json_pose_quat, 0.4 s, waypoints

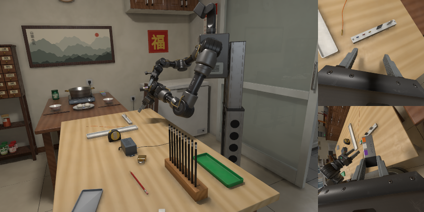R 544 -212 1014, 29 71 -65, 29 -71 -65, 31. L 547 87 897, 61 -7 -79, -11 -99 0, 71. Base. Camera 182 1491 1309, 16 -95 -26, -99 -15 -4
{"right": {"position": [0.544, -0.212, 1.014], "rotation": [0.374, -0.903, -0.081, -0.193], "gripper": 0.031}, "left": {"position": [0.547, 0.087, 0.897], "rotation": [0.018, 0.944, -0.053, 0.325], "gripper": 0.071}, "base": [0.000, 0.000, 0.000]}

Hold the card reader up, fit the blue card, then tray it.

{"right": {"position": [0.543, -0.211, 1.014], "rotation": [0.374, -0.902, -0.086, -0.195], "gripper": 0.000}, "left": {"position": [0.559, 0.092, 0.895], "rotation": [0.016, 0.951, -0.107, 0.290], "gripper": 0.031}, "base": [0.000, 0.000, -0.001]}
